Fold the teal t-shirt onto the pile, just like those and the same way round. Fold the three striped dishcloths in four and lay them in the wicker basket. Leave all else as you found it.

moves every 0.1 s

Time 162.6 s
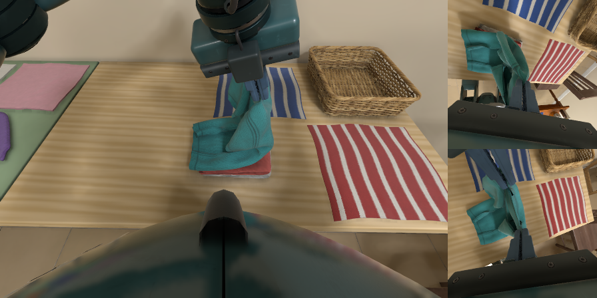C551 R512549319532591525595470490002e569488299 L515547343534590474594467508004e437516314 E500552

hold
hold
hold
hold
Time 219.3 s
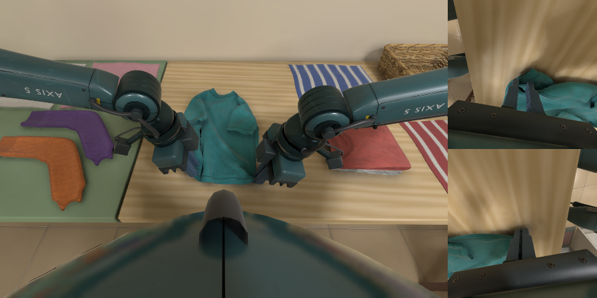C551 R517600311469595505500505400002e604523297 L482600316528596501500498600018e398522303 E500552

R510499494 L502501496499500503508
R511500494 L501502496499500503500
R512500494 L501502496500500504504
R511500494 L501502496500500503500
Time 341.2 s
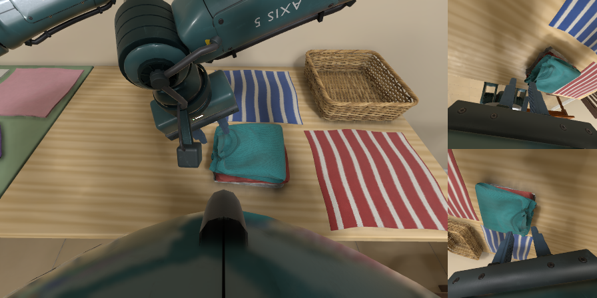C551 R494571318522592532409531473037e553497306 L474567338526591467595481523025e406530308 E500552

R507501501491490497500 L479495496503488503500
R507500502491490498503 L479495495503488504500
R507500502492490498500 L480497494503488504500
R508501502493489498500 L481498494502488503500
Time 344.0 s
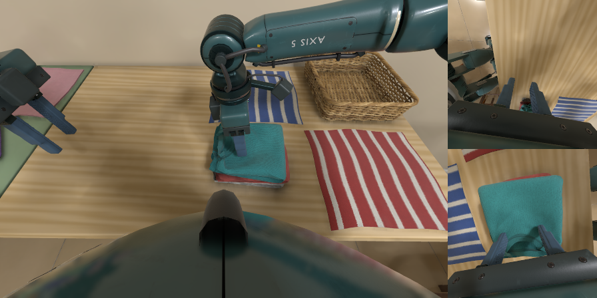C551 R508587327517599499499500400061e571518312 L432565309526597500517495598031e365530259 E500552

hold
R500501500500499500500 L500500500499500500500
R500500500
L500500500
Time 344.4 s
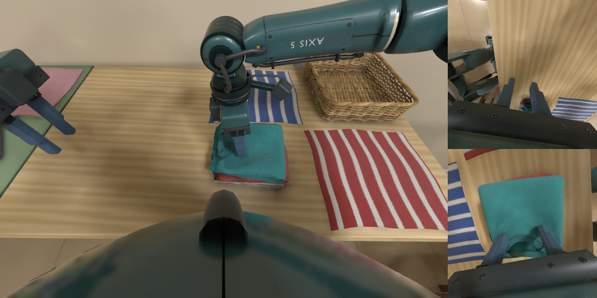C551 R508587327517599499500499400061e571519312 L432565309526597499517496598031e365530259 E500552

hold
hold
R496502500 Le500506501
R493503500501501499500
R490503500
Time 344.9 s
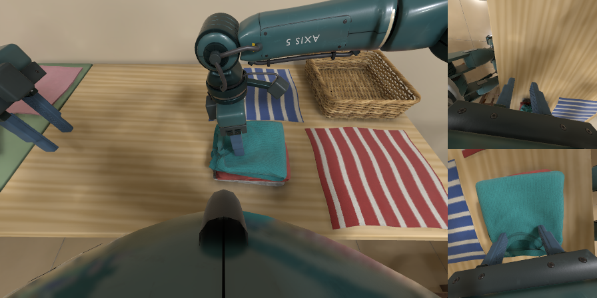C551 R506586327518598500499500400061e569518312 L432563309526597499517496598031e365530259 E500552

R488502501
R488503500
R487502500
R487501500
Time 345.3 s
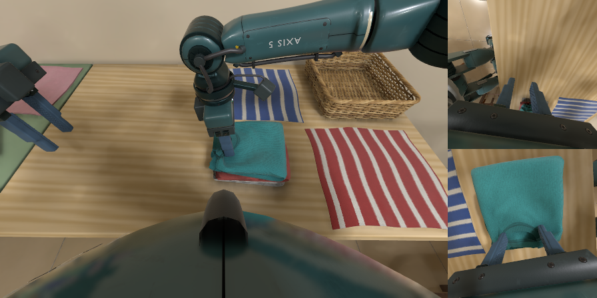C551 R500587327518598500499500400061e564519313 L432563309526597499517496598031e365529259 E500552

R487501500500500501497
R487501500
R487502500
R487501500
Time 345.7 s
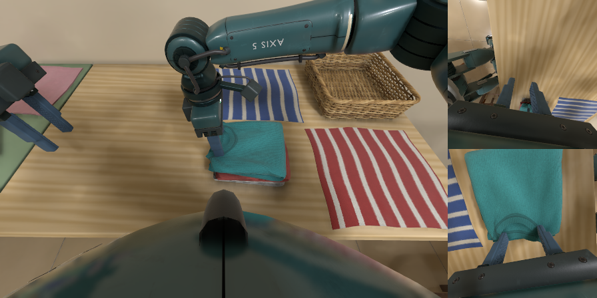C551 R495588327517598500499500400058e559520314 L432563309526597499517496598031e365529259 E500552

R487501500
R488500500
R488500500500500500503
R489499500
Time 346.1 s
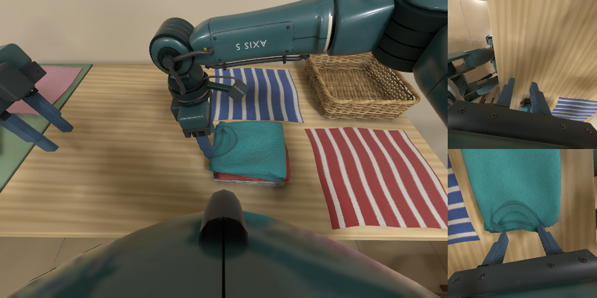C551 R490588327518598500499500400061e554520314 L432563309526597499517496598031e365529259 E500552

R490498500
R491495500
R493491500
R496485500
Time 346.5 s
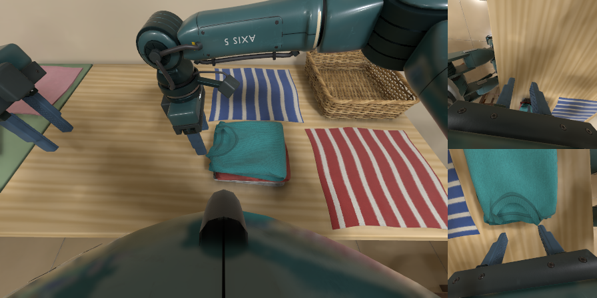C551 R486585327518598500499500400061e550520314 L432563309526597499517496598031e365529259 E500552

R499480500
R503477500
R507477501
R506486500
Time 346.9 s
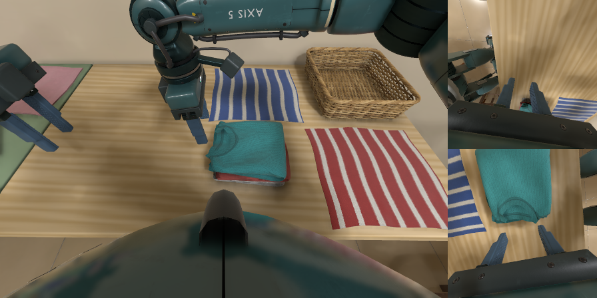C551 R488576327517598500499500400061e552515313 L432563309526597499517496598031e365529259 E500552

R502494500
hold
hold
hold
B500498500
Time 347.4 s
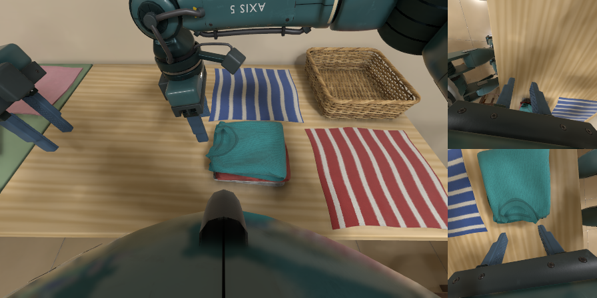C551 R488575327517598500499500400061e552514313 L432563309526597499517496598031e365529259 E500552

B499495500
B499490500
B499486500
B499481501
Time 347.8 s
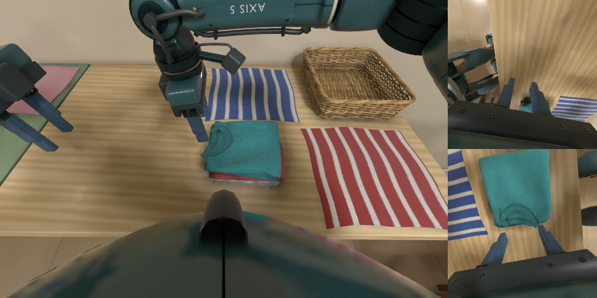C551 R488575327518598500499500400061e552515313 L432563309526597499517496598031e366529259 E500552

B498478501
B497475500
B497472500
B497469501
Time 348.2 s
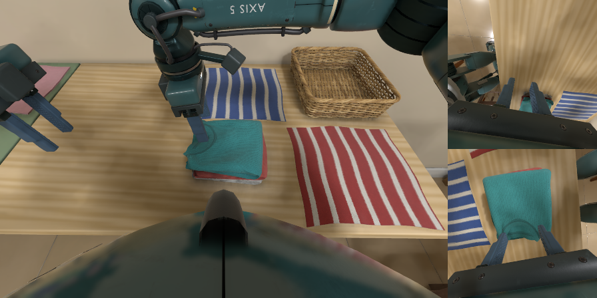C551 R488575327518598500499500400061e552515313 L432563309526597499517496598031e366529259 E500552

B497466501
B497464500
R501500500 B497463500
B497462501
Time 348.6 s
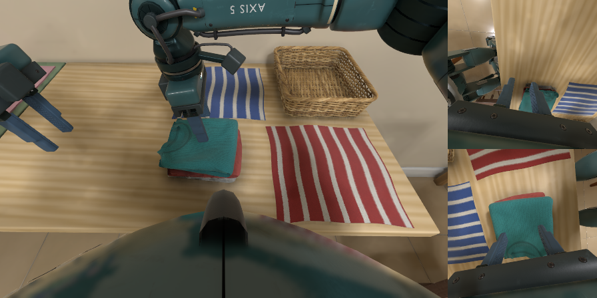C551 R488575327517598500499500400061e552515313 L432563309526597499517496598031e365529259 E500552

B496461501
B496461501
B496461501
B497462501
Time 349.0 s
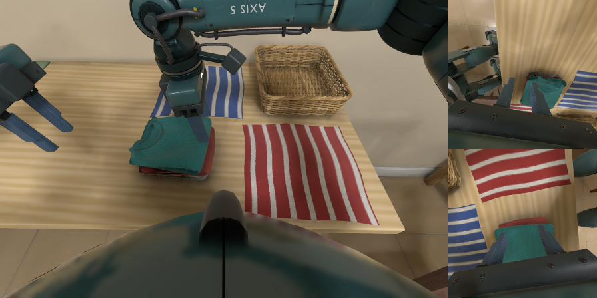C551 R488575327517598500499500400061e552515313 L432563309526597499517496598031e365529259 E500552

B497463500
B497465500
B497467501
B497470501
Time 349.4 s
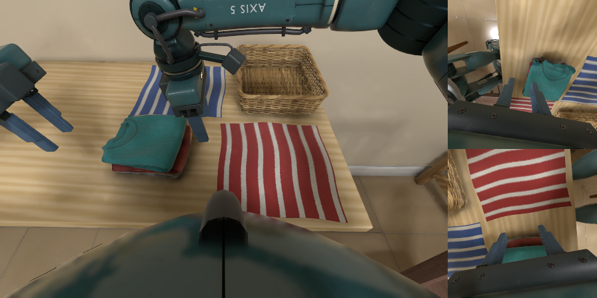C551 R488575327517598500499500400061e554515313 L432563309526597499517496598031e367529259 E500552

B497472500
B498475500
B498479500
B499483501
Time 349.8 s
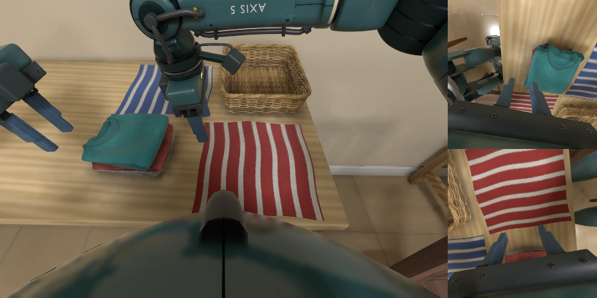C551 R488575327517598500499500400061e552515313 L432563309526597499517496598031e365529259 E500552

B499487501
B499491500
B499495500
hold
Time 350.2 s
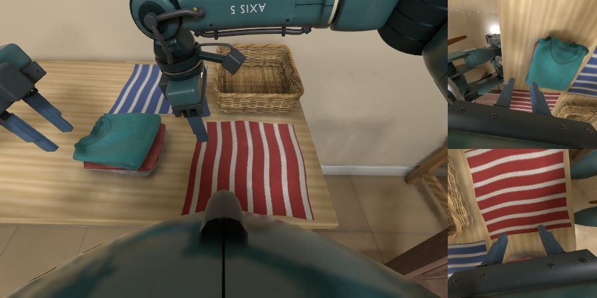C551 R488575327517598500499500400061e552515313 L432563309526597499517496598031e365529259 E500552

hold
hold
hold
R507500497500500500497 L507501498
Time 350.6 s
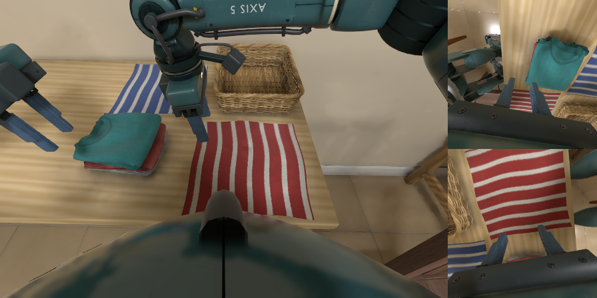C551 R488575327517598500499500400061e552515313 L432563309526597499517496598031e365529259 E500552

R516501494500501501500 L515502496500499501500
R527501490500501502494 L526504494500498502500
R535502486500501502489 L533507493500498502497
R537504484500502502500 L536510492500498501500
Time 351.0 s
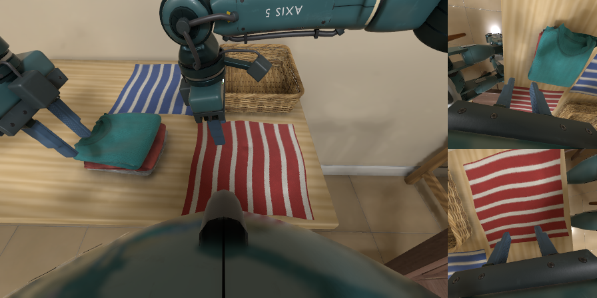C551 R498576323515599500498501400047e564514312 L442565307524597500515497599028e368529266 E500552

R536505482500502502494 L535511491500497501500
R535506481500502502500 L534512491499497501500
R534507481500501502495 L533514492499497502500
R533508481499501502500 L532516492500498502500e520496531
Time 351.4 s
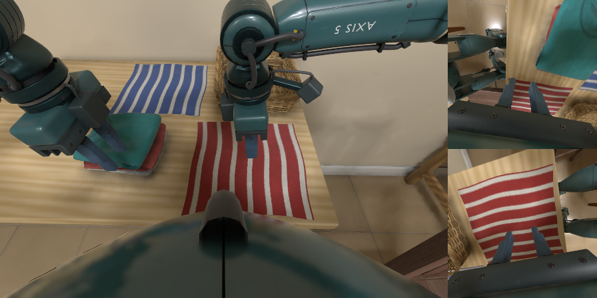C551 R513578316512599501495501400036e581515308 L456570303521598500511498599028e374529279 E500552

R531508480499502502497 L531517492501498502500
R529509479500502501500 L529518492501497503500
R528512478501502501500 L528521492501497503500
R527515476501502501500 L526524492501497503500
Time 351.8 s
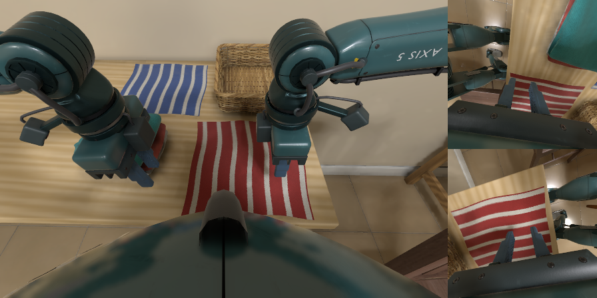C551 R526582307509600501493502400033e595518302 L468578299517599501508498600028e384528292 E500552

R526518475501502501496e527506483 L526526493501498503500
R523520474501502501500 L525528492501498503500
R521521474501502501500 L522528493501497503500
R516518479501502501500 L517523494501498503500
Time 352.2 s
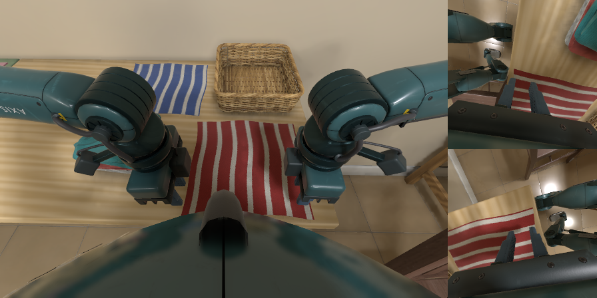C551 R536590296508600503490504401029e606522295 L479589295512599502504497600028e397533304 E500552

R510513487 L511517496501499502500
R505506494 L505509498
R501502498
hold
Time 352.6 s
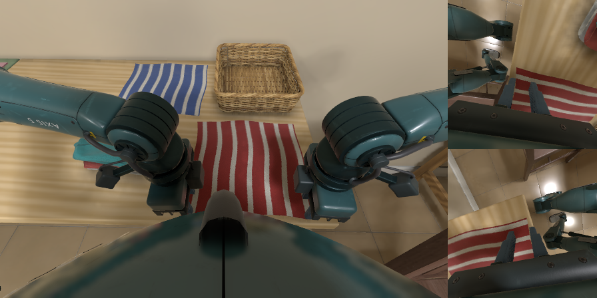C551 R539594292507600503488504401029e609524293 L481594294510599503503496600028e402535306 E500552

hold
hold
hold
R501504500 L500504499500499501500
R501509499500501500500 L500509498500498501500
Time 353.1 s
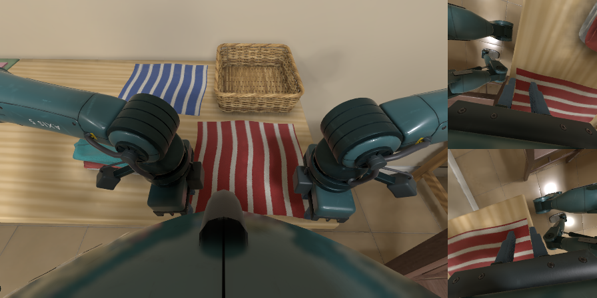C551 R539595292507600503488504401029e609524293 L481595294510599503502496600028e402535307 E500552

R502511499500501499500 L500511498500497502500
R501511499501501499500 L499511498500497502500
R501511498 L499511497500498502500
R501509498 L500510497500498501500
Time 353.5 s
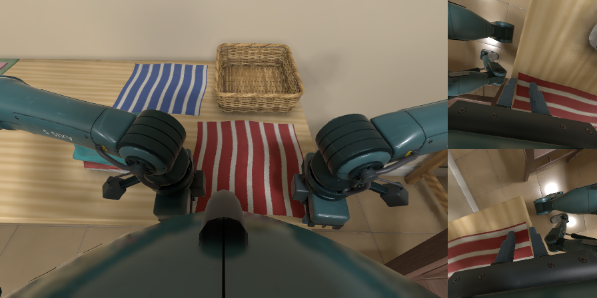C551 R539600291508600504487505401029e608527294 L481600293507600504499497600028e404538307 E500552

R501506499 L500506499
L500502500
hold
hold
R500501500 L500501500
